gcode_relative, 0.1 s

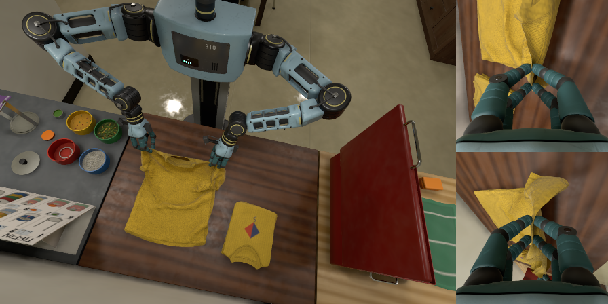R 412 -157 940, 39 22 -89, -92 17 -36, 0, tips 19 -7 132, 19 9 132, -19 7 132, -19 -8 133. L 415 128 938, 40 -23 -89, -92 -16 -37, 0, tips 19 6 131, 19 -8 133, -19 -8 133, -19 7 133. Base. Camera 711 149 1783, -39 2 -92, -19 98 10

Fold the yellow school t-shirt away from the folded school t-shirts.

T1 G91 G1 X-10.9 Y0.3 Z-10.2 A-0.5 B1.4 C0.3 S0.0
T2 G91 G1 X-11.0 Y0.3 Z-9.8 A0.7 B1.5 C-0.3 S0.0
